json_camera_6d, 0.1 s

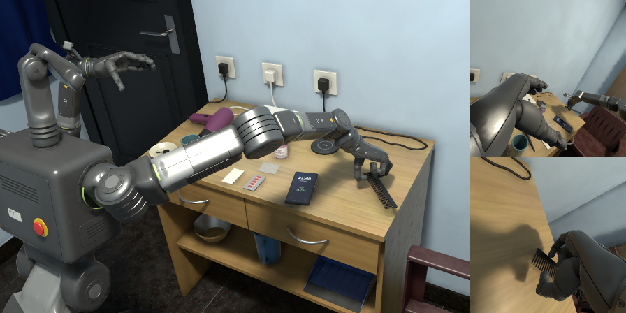R 397 68 1387, 16 91 38, 98 -19 4, 17, tips 18 24 107, 17 68 108, 6 44 64, -10 42 58, -22 41 52. L -294 -243 1437, 73 57 -38, -68 67 -30, 96, tips 15 12 123, 21 -106 124, 4 -106 125, -13 -107 122, -28 -104 102. Camera 915, -12 -82 -56
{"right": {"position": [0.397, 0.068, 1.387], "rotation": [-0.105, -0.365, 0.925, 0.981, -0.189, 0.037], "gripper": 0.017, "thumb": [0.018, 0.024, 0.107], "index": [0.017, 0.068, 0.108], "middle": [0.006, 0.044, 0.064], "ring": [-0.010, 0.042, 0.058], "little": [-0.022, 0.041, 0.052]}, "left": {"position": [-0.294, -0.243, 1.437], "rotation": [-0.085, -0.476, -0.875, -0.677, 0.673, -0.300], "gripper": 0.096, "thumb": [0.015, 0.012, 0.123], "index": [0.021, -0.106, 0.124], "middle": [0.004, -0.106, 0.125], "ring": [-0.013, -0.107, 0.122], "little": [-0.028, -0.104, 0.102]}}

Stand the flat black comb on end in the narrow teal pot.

{"right": {"position": [0.380, 0.036, 1.373], "rotation": [-0.153, -0.413, 0.898, 0.979, -0.186, 0.081], "gripper": 0.002, "thumb": [0.017, 0.028, 0.105], "index": [0.018, 0.062, 0.106], "middle": [0.006, 0.045, 0.064], "ring": [-0.010, 0.041, 0.059], "little": [-0.021, 0.041, 0.053]}, "left": {"position": [-0.294, -0.243, 1.437], "rotation": [-0.086, -0.476, -0.875, -0.676, 0.673, -0.299], "gripper": 0.096, "thumb": [0.015, 0.012, 0.123], "index": [0.021, -0.106, 0.124], "middle": [0.004, -0.106, 0.125], "ring": [-0.013, -0.107, 0.122], "little": [-0.028, -0.104, 0.102]}}
